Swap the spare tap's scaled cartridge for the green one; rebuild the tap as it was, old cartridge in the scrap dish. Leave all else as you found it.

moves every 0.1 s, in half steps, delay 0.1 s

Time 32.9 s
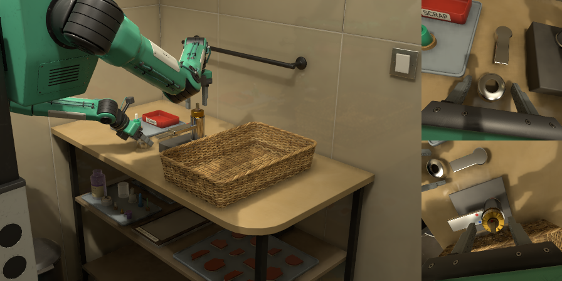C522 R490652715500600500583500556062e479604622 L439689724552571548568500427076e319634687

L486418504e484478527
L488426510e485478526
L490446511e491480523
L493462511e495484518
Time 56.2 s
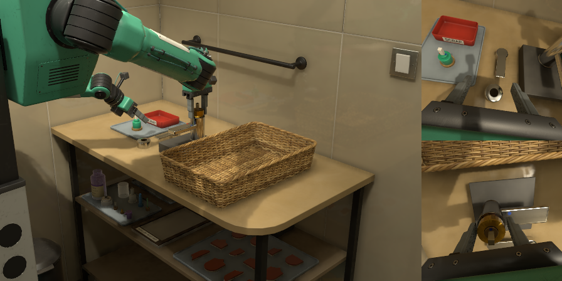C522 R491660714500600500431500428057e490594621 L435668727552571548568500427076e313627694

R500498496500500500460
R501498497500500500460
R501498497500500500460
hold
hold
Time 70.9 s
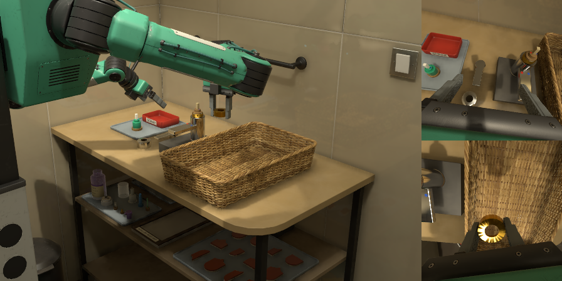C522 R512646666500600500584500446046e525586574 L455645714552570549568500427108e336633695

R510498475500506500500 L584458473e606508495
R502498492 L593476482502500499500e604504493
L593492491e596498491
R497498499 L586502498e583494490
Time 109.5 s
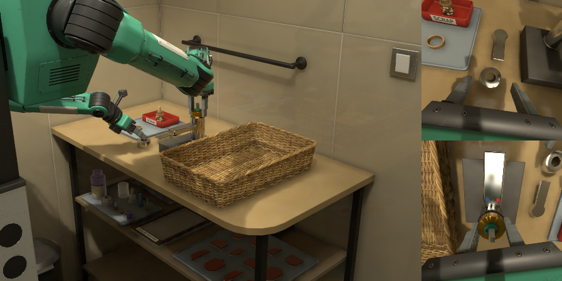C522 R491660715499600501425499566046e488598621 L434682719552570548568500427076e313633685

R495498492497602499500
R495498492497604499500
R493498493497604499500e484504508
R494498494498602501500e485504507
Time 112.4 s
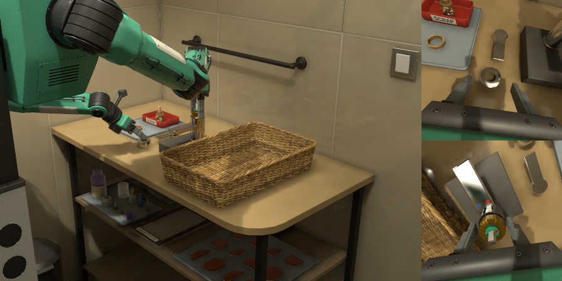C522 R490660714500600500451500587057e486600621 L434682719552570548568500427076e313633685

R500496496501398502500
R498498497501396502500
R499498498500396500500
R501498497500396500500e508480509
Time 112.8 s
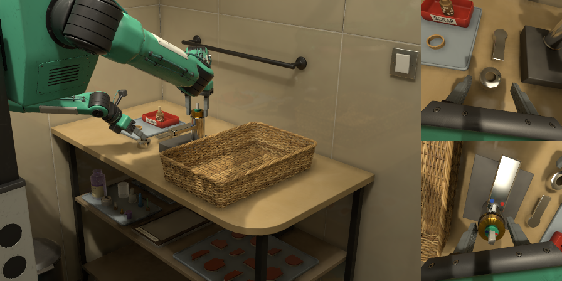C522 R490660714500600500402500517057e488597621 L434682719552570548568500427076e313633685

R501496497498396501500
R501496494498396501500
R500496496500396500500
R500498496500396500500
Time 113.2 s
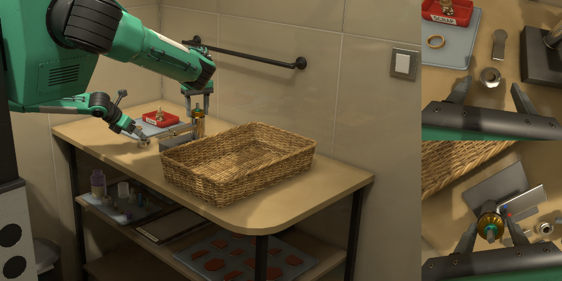C522 R490660714500600499413500451057e490594621 L434682719552570548568500427076e313633685

R498498497501396502500
R501498497501398502500
R501498497500396500500e504482507
R501496497500396500500
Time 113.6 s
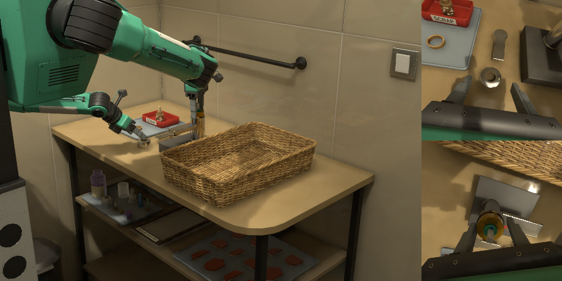C522 R490660714500600500473500404057e491593621 L434682719552570548568500427076e313633685

R501496497500396500500
R499498498501396502500
R500498496501396502500
R500498496498396501500
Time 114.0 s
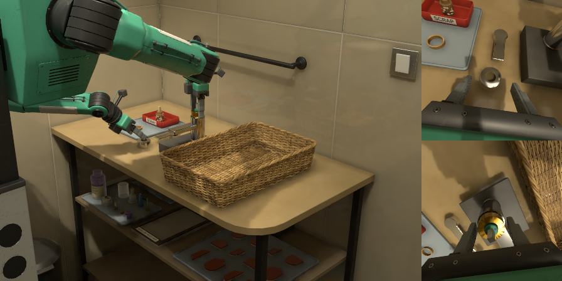C522 R490660714500600500550500413057e493590622 L434682719552570548568500427076e313633685

R501496497500420500500
R501498497500462500500
R500498496500490500500
hold
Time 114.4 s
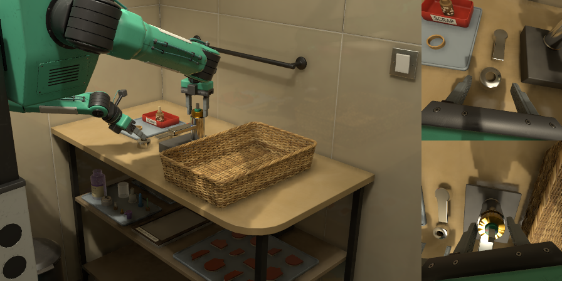C522 R491660714500600500588500453057e493589622 L434682719552570548568500427076e313633685

hold
R500498496500500500460
R500498496500500500460
R501498497500500500460
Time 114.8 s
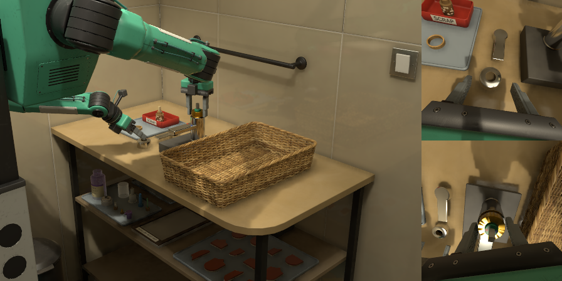C522 R490659714500600500589500454047e493589622 L434682719552570548568500427076e313633685

R501498497500500500490
R501498497500508500490
R501498497500546500490e496496505
R501498497502586499500
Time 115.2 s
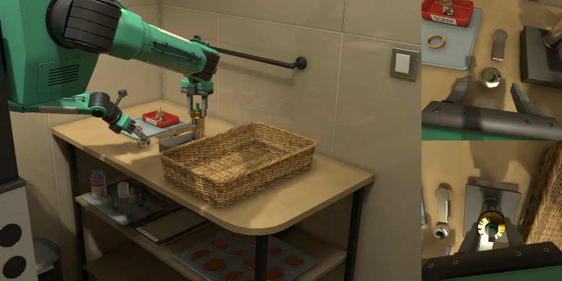C522 R490659714500600500585500448046e493589622 L434682719552570548568500427076e313633685

R501498497502604499500
R500498496502608499500
R500498496502610499500
R501498494502610499500
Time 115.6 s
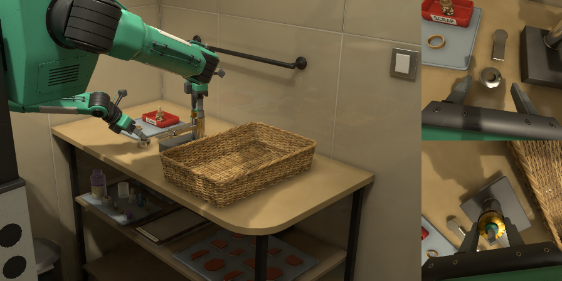C522 R490660714500600500524500403046e492590622 L434682719552570548568500427076e313633685

R501498494500610500500e490506504
R501498494499608498500
R500498493501608497500
R500498493501608497500
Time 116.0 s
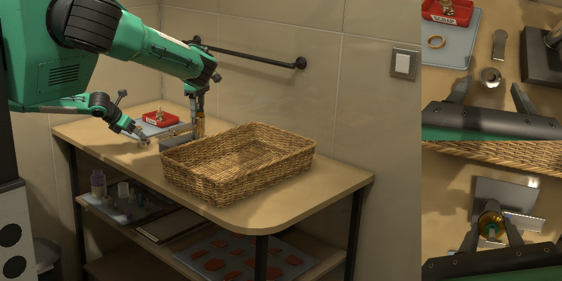C522 R490660715500600500445500416046e491592622 L434682719552570548568500427076e313633685

R500498493499608498500
R499498491499608498500e490506504
R499498491499608498500e491506501
R497498492500604500500e489510502
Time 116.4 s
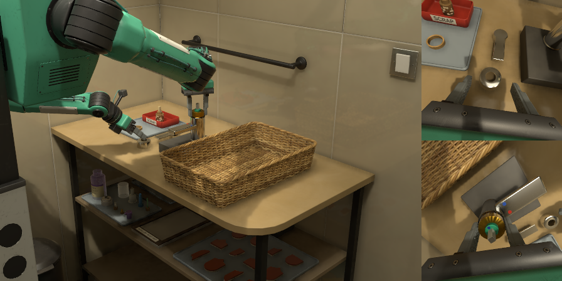C522 R491660714500600500402500481047e489595621 L434682719552570548568500427076e313633685

R498498497502566499500
R498498497500526500500
R499498498500510500500
hold
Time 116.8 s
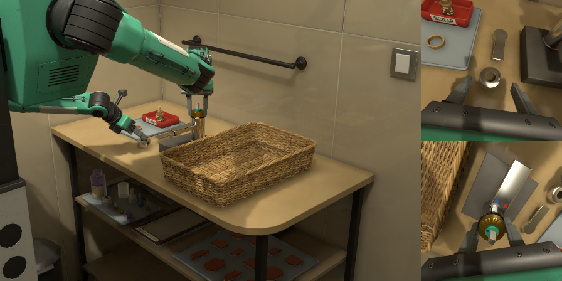C522 R491660714500600500402500519046e489597621 L434682719552570548568500427076e313633685

hold
R499498498500504500520 L508512505
L514528515
L519536519
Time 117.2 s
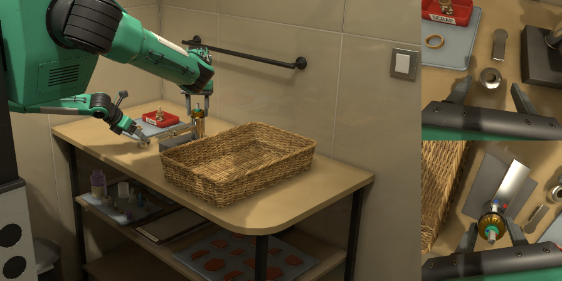C522 R490660714500600499402500520065e488596621 L435684720552570548568500427076e313633685

L519536519
R500498496 L517530515
R500494496 L514522510
R500474496 L508512505
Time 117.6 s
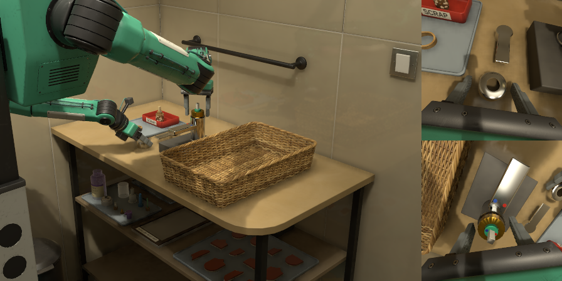C522 R490660714500600499402500521066e488597621 L439692725552570548568500426076e319635685

R500452496 L501502502500500500460
R499434491 L499496498500500500460
R495428482 L501496497500500500460
R490452450 L501496497500500500460
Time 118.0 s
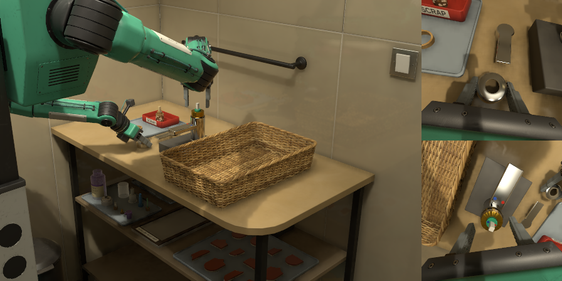C522 R490649713500600500402500521066e491595620 L440693725552571548568500426053e320635685

R487482416500498500500e551530430 L501498497500500500490
R493500398500492500500e554534416 L501498497500500500490
R502504397498484501500e550528414 L501492497500500500490
R516506405499476503500 L499472498e500498500
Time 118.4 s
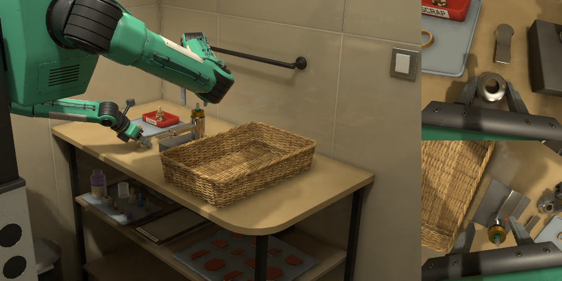C522 R489645696501600500401501517066e502599606 L440693725552571548568499426052e320635686

R527508412498468501500 L499454498e497494507
R534508415498466501500 L498450497
R534508415498466501500 L499454498
R533506418498466501500 L501470497
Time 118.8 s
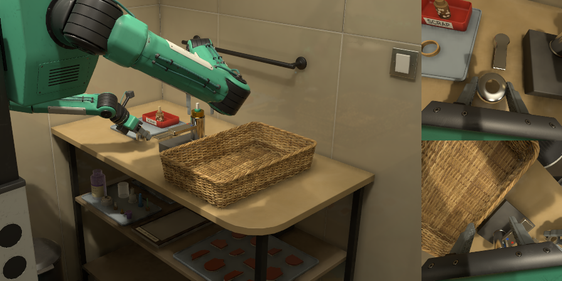C522 R496647675500600500400500491066e514602584 L440683725552571548568499426052e318633688

R530506427498470501500
R523506443500478500500
R516504462500484500500
R506500480
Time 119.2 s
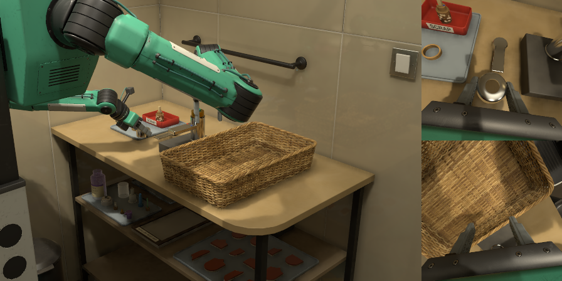C522 R501648663500600500403500474066e518601573 L440681725552571548568499426052e318633688

R500498493500498500500
hold
hold
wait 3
R498498501
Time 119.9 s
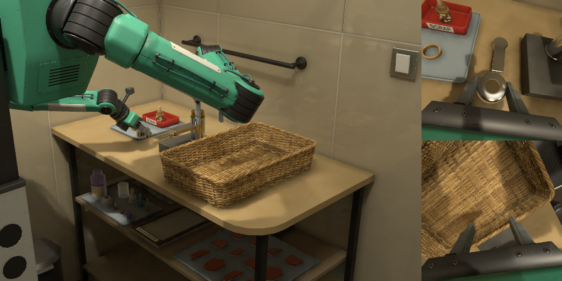C522 R502648662500600500404500472066e519601571 L440681725552571548568499426052e318633688

hold
hold
hold
R499498498500458500500 L512478500
R499498498500416500500 L524458501500504500500
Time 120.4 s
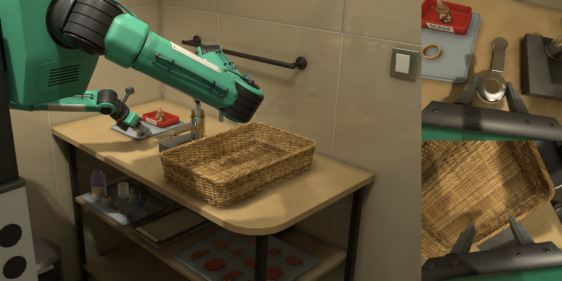C522 R502648662500600500404500472066e519601571 L440681725552571548568499426052e318633688

R501498497501400502500 L538438504501506502500
R501500497499400503500 L546424506501508502500e544492532
R501498497500400500500 L553416505500508500500
R498498497500400500500 L553416505502508499500
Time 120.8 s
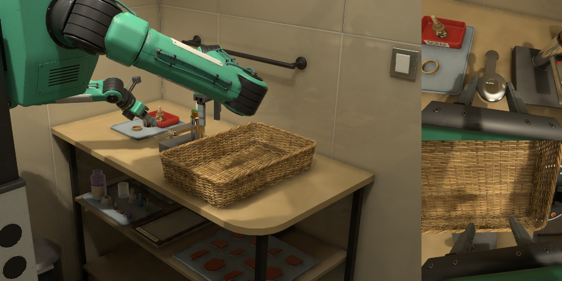C522 R502648662500600500444500417066e522596571 L448669726554571546565500424052e325631694

R498498497500400500500 L552416503502508499500
R499498498500406500500 L552418503500508500500
R499494498504438495500 L560428498500508500500
R501490497507470489500 L572440487500508500500e580494514
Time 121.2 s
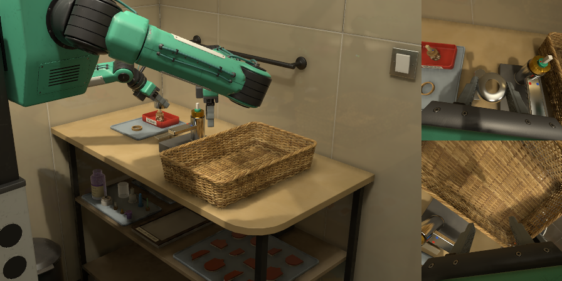C522 R502648662501600500520500402066e524590571 L461649728557571542560500420052e340627703

R501486494510482482500 L580460473500508500500e587502499
R501484494515482479500 L585478463500508500500e589504491
R501484494516480476500 L588492459501506497500e589504484
R500482496514480477500 L583500459501504497500e582502479
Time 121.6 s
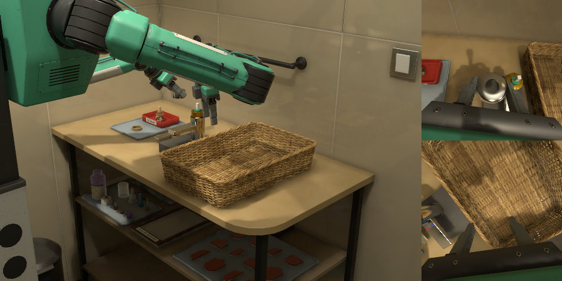C522 R502646662512599509534504406066e526589569 L477643723559571539555500417052e354627703

R501482497514480477500 L562518468502504499500e560504479
R499482498516480476500 L538534478e535508480
R498482497516480476500 L515540490e514508484
R499480498516480476500 L502536496e501508490
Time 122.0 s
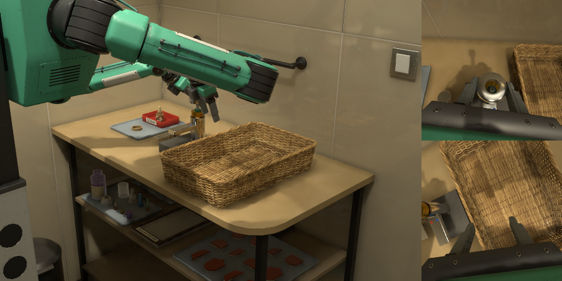C522 R503642661529593524551507414066e527586564 L492648716560570538553500415052e367629698

R497480499515480474500e507488484 L497520499e500504496
R498480497515480474500 Le502502499
R498480497514480477500 L497498499
R498480497514480477500
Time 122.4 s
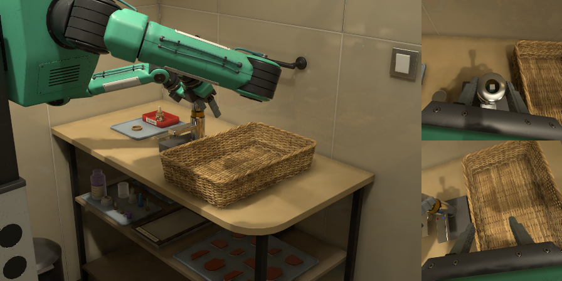C522 R503638661540584538563506422066e529585561 L492652716560570538553500415052e367630697

R496480498516480476500
R496482498515482479500 L497498499
R496486498511486484500
R496488498507490489500
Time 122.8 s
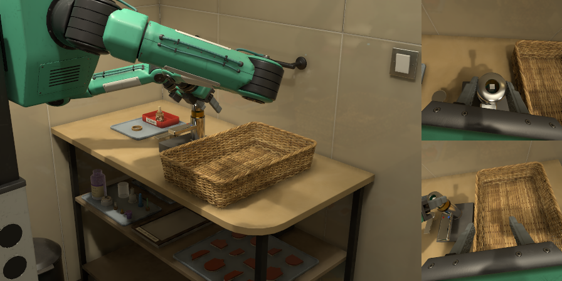C522 R503634660546571553574502433066e529584556 L492652716560570538553500415052e367630697

hold
hold
hold
hold
hold
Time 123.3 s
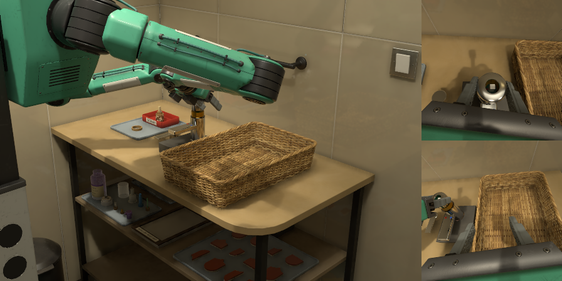C522 R502633660547567557577500436066e529584554 L492652716560570538553500415052e367630697

L496498500
hold
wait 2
L499506498
L501514497
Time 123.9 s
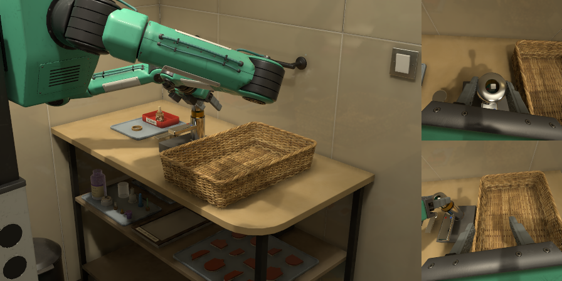C522 R502633660547567557577500436066e529584554 L492652716560570538553500415052e366630697

L500516496
L499512498
hold
L497500499
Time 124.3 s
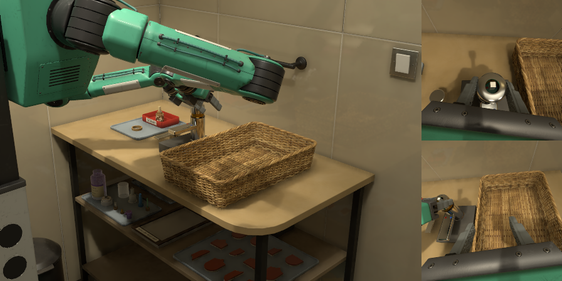C522 R502633660547567557577500436066e529584554 L492655716560570538553500415052e366631696

hold
R497498499
L497500499
L497512499
L497526499
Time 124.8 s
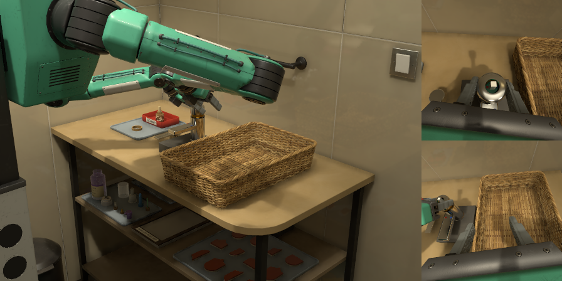C522 R502633660547567557577500436066e529584554 L492656716560570538553500415052e366631696

L497532499
L497530499
R498500501 L496532500
hold
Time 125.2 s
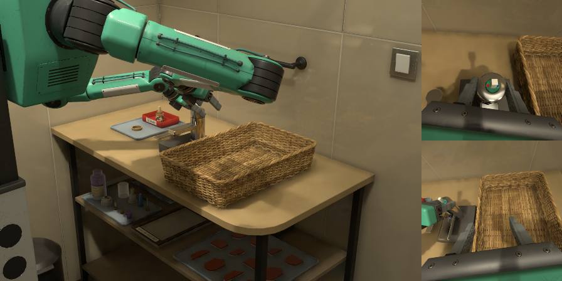C522 R502633660547567557577500436066e529584554 L492659716562569539553500415052e366631695

hold
hold
L496522500
L496512500
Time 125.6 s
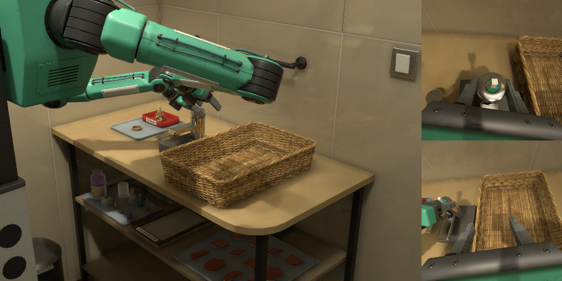C522 R502633660547567557577500436066e529584554 L492659716562569538553500415052e366631695

L496502500
L496496500e506498498
L497494499498500504500
hold
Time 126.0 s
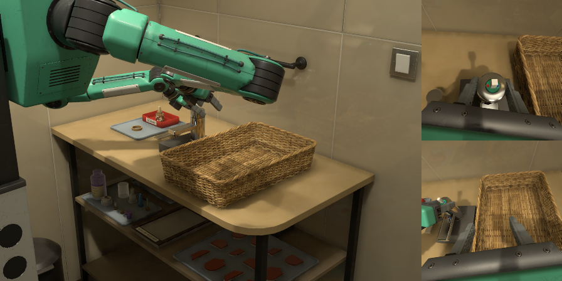C522 R503633660547567557577500436066e529584554 L492659716561570538553500415052e366632695

hold
hold
L497496499
L497498499498500501524
hold
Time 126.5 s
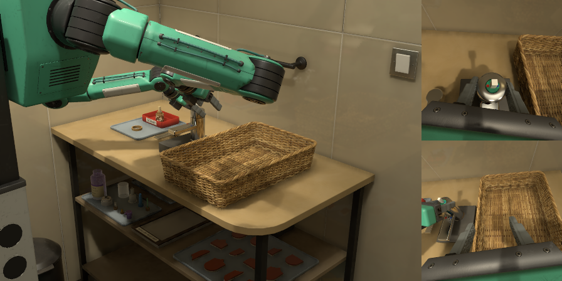C522 R502633660547567557577500436066e529584554 L492659716561570538553500415065e366631695

hold
hold
L494496499
L486480492
L475460487500500500490
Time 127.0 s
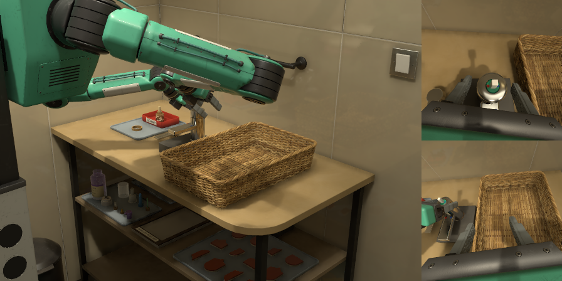C522 R502633660547567557577500436066e529584554 L492658716560571537553500415076e366631695

L460444490500498500500
L443440500498496501500
L431462525498490501500e455496514
L423488551498484504500e448498511
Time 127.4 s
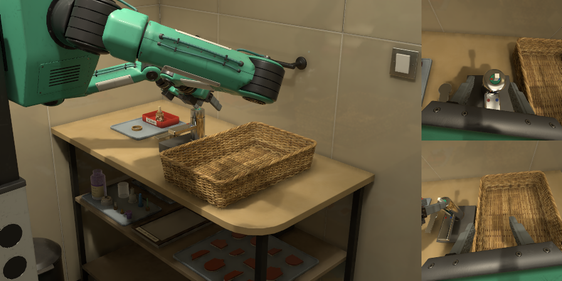C522 R502633660547567557577500436066e529584554 L484648714559571538554500416066e360630699

L422508563498484504500e445494514
L429522564498484504500e445494511
L440542559498486504500e454498503
L455564552499488503500
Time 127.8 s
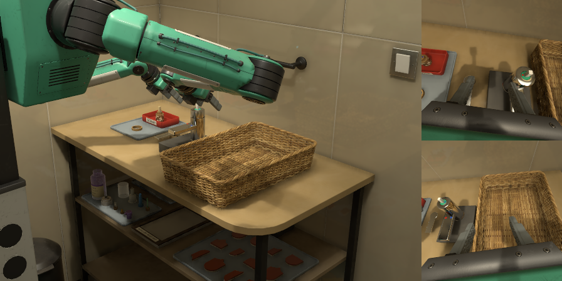C522 R502633660547567557577500436066e529584554 L468649727553573543564500423066e347629701

L476580541
L493588530500498500500
L501588523
L502582518
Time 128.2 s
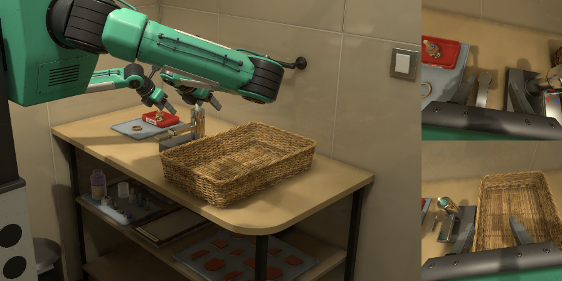C522 R502633660547567557577500436066e529584554 L462666736550574545568500426066e342630699

L500562512e513514483
L501542509
L500518504
L498504501
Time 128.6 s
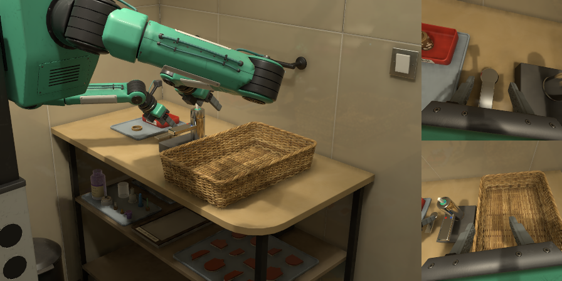C522 R502633660547567557577500436066e529584554 L462680740549574545567500426066e343633696

L497498499500498500500
hold
hold
L506512506
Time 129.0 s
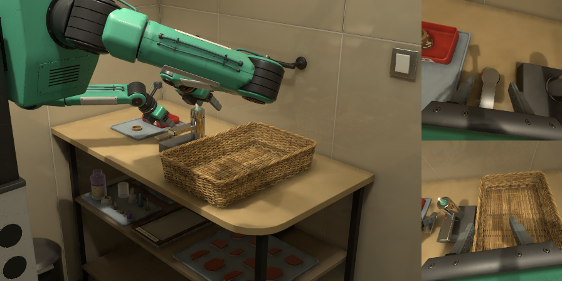C522 R502633660547567557577500436066e529584554 L462681740549574546568500427066e344633696

L513528513
L518536517500498500500
L517538520
L516534518
